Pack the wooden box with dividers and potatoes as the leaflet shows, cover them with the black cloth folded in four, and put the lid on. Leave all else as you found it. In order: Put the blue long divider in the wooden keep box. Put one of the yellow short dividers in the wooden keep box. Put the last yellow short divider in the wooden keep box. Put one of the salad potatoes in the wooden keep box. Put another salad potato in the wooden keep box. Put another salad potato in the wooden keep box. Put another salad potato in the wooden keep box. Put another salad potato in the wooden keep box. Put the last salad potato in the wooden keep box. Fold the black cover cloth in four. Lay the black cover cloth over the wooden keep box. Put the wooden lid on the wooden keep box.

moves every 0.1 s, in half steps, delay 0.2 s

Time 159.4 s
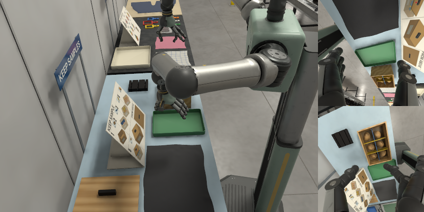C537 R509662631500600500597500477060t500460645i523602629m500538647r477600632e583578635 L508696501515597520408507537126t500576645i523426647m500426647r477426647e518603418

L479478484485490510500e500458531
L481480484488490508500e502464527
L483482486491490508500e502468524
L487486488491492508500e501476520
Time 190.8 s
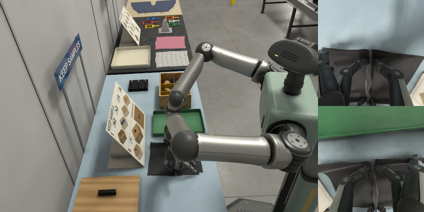C537 R510760506500600500600500500000t500494642i523592638m500511644r477593637e555646551 L511759463500600500400500501000t500509643i523405635m500491644r477405635e520651398

Ri500496502r500496503 Li500507504r500506504
R504496502i500496503r500496503 L502494499i500507504r500506504
R504482502i500495503r500497502 L503480497i500507504r500507504
R501462502i500496502r500501499 L503462497i500507503r500503502
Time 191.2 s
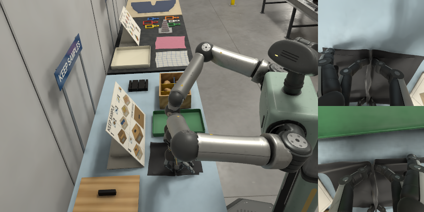C537 R510760506500600500600500500000t500494642i523587641m500511644r477588640e555646551 L511759463500600500400500501000t500509643i523413640m500491644r477412640e520651398

R503444500i500501499 L503446497
R504434502i500500499 L503436497i500504501r500501500e511460491
R505426503i500498501 L503430497r500499499e512458490
R504432502i500496502 L502434496i500501501r500500499e512462490
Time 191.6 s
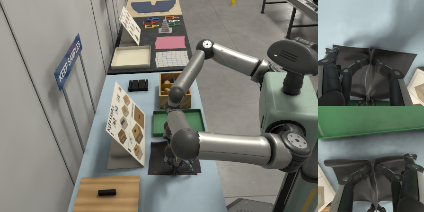C537 R510752506500600500600500500000t500494642i523583643m500511644r477584643e557641552 L511752462500600500400500501000t500509643i523421644m500491644r477416643e521646396

R503442503i500496502r500505497 L502444496r500502501e510470494
R500460503 L503462497e507480496
R500480503 L503482497r500504502
Ri500498501
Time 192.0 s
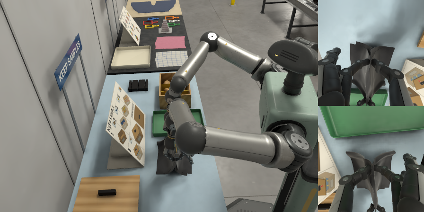C537 R511737507500600500600500500000t500494642i523580644m500511644r477585642e561632553 L511736462500600500400500501000t500509643i523422645m500491644r477418643e524637394

hold
L502502499500500500500r500502500
hold
hold
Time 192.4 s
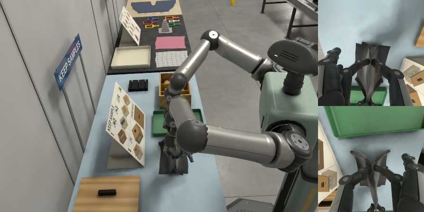C537 R511735507500600500600500500000t500494642i523578645m500511644r477589640e561631553 L511735462500600500400500501000t500509643i523423645m500491644r477421645e524636394

hold
L502500496
hold
hold
L503502497
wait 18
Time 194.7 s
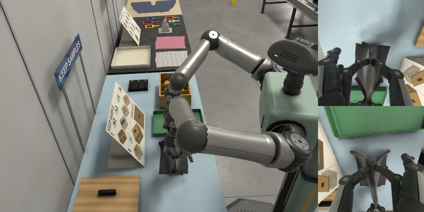C537 R511735507500600500600500500000t500494642i523578645m500511644r477589640e561631553 L511735462500600501400500501000t500509643i523423645m500491644r477423645e524636393

hold
hold
hold
hold
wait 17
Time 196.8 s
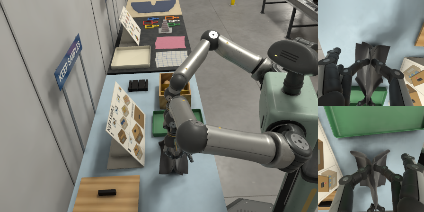C537 R511735507500600500600500499000t500494642i523578645m500511644r477589640e561631553 L511735462500600501400500501000t500509643i523423645m500491644r477423645e524636393

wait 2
R503478503 L503478497
R503454503500498500500 L504454499500498500500
R505434512 L508436506e517460504
R505426522500496500500 L513426515500496500500e526442518
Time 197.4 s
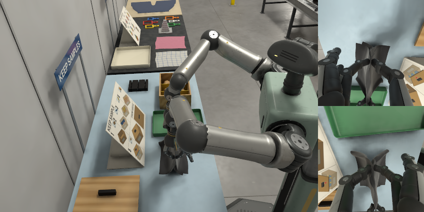C537 R511734507500600500600500500000t500494642i523578645m500511644r477589640e562630553 L511734462500600500400500501000t500509643i523423645m500491644r477423645e525635393

R507430536500488500500 L522430534499488498500e523448533
R506442550500480500500 L530440553499480498500e522454550
R505452559500478500500 L535450562499478498500e524456559
R505454561502480499500 L538454565500478500500e521468561
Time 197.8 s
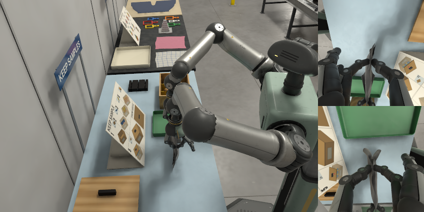C537 R511718512500600500600500507000t500494642i523578645m500511644r477589640e570621557 L514717468500600501400500494000t500509643i523423645m500491644r477423645e531622399

R507454560502480499500 L539456567500480500500e517480559
R507456560501480502500 L538458565500480500500e518482561
R507456560501480502500 L539456567500480500500e531470563
R508458559500480500500 L539458564500480500500e534470561
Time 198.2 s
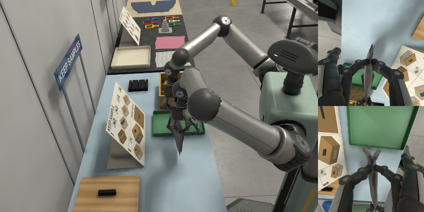C537 R512709524500600500598500520000t500494642i523578645m500511644r477589640e575617561 L521709480500600500402500480000t500509643i523423645m500491644r477423645e534617408

R507462552500482500500 L535462557500482500500e527482553
R504470539502486499500 L527472543502486499500e518492543
R500482521 L514482522502492499500e510498523
R500494506501498502500
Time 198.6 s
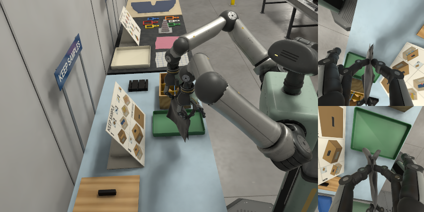C537 R513700538500600499593500536000t500494642i523578645m500511644r477589640e584612565 L529699496499600500407499464000t500509643i523423645m500491644r477423645e541611422

L502500496
hold
R502498499
B501499499
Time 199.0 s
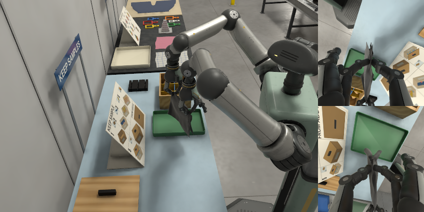C537 R513698540500600499593501538000t500494642i523578645m500511644r477589640e584612565 L530698498500600500407500462000t500509643i523423645m500491644r477423645e542611423

B506494493
B514485484
B523476475
B530469467
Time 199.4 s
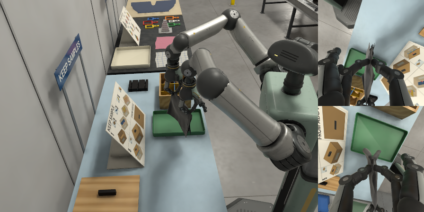C537 R513697542499600500593501537000t500494642i523578645m500511644r477589640e585612570 L530697501500600501407500464000t500509643i523423645m500491644r477423645e539611429

B535463460
B539457455
R506498498500500500500 B542454452
B543453450
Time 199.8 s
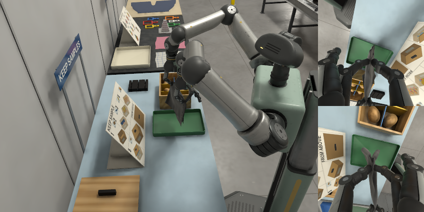C537 R512698569500600500596500528000t500494642i523578645m500511644r477589640e586612586 L525698526500600501404500472000t500509643i523423645m500491644r477423645e529611451

L505500496 B543454451
B541456453
B536460458
B531466464
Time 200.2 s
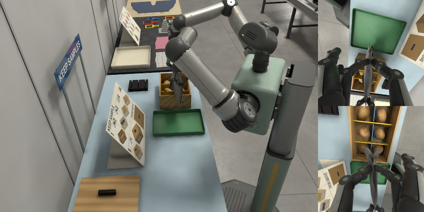C537 R518698611500600500599500513000t500494642i523578645m500511644r477589640e594612617 L524698566500600500401500487000t500509643i523423645m500491644r477423645e517611491

B526473471
B518482479
B510489488
hold
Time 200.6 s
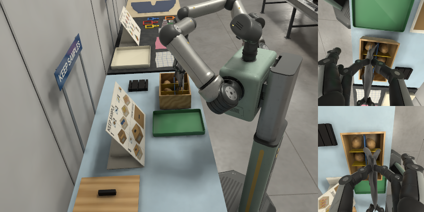C537 R527698642500600499600500502000t500494642i523578645m500511644r477589640e602611639 L528698597500600500400500498000t500509643i523423645m500491644r477423645e511611522

hold
hold
hold
hold
